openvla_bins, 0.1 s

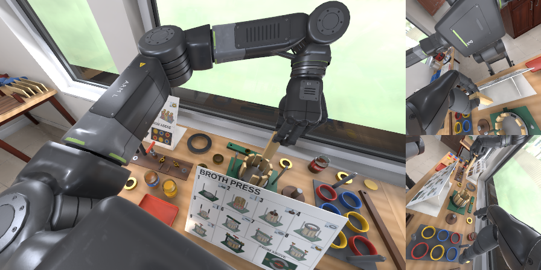R 563 93 318, 0 67 75, -80 -45 40, 96, tips 15 -12 123, 21 106 124, 4 106 125, -13 107 122, -28 104 102. L 191 2 363, 1 66 75, 18 -74 65, 7, tips 15 -35 124, 24 -56 126, 7 -57 125, -10 -43 56, -22 -42 51. Base. Head 27 48. Camera 685, -1 -67 -74

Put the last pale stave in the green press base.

127 127 129 128 128 128 255 128 128 128 128 128 128 128 128 128 128 128 128 128 128 128 127 127 129 128 128 128 0 129 129 128 128 128 128 128 128 128 128 128 128 128 128 128 128 128 128 128 128
